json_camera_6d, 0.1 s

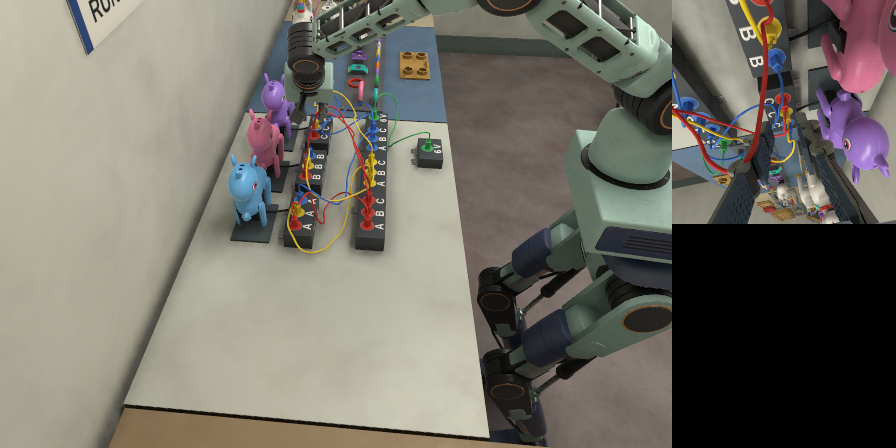R -55 -255 1112, -1 17 99, -100 -1 -1, 27. Base. Camera 749, 1 -72 -70
{"arm": {"position": [-0.055, -0.255, 1.112], "rotation": [-0.004, 0.985, -0.172, -1.000, -0.006, -0.009], "gripper": 0.027}, "base": [0.000, 0.000, 0.000]}

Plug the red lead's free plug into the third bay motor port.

{"arm": {"position": [-0.054, -0.286, 1.068], "rotation": [-0.003, 0.952, -0.307, -1.000, -0.006, -0.009], "gripper": 0.062}, "base": [0.000, 0.000, 0.000]}
